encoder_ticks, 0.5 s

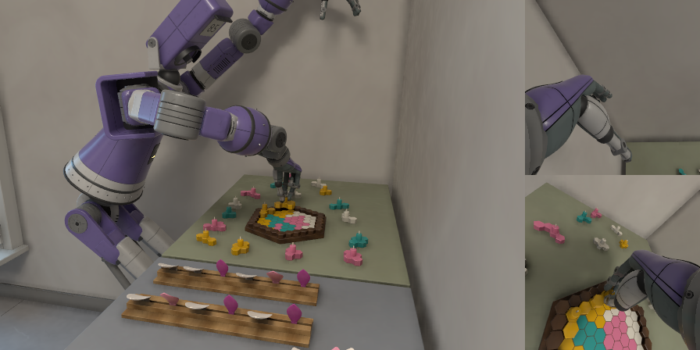R joints 126 58 -111 115 88 -37 -5, 478 -129 862, 1 0 -100, 49 87 0, 7, tips 15 34 124, 24 55 126, 6 57 125, -10 42 59. L joints 157 7 -40 29 43 -98 30, 634 136 1399, 22 -21 -95, -96 -22 -18, 96, tips 15 12 123, 21 -106 124, 4 -106 125, -13 -107 122. Torso joints 370. Base. Camera 507 -1271 1251, -8 96 -27, 100 9 1
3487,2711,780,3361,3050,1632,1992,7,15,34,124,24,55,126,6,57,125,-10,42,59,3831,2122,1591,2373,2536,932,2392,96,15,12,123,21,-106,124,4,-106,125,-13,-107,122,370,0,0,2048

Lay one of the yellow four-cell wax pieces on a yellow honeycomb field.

3467,2709,777,3357,3037,1653,1986,0,16,42,123,23,51,124,7,54,124,-10,42,59,3830,2122,1591,2373,2536,932,2392,96,15,12,123,21,-106,124,4,-106,125,-13,-107,122,370,0,0,2048
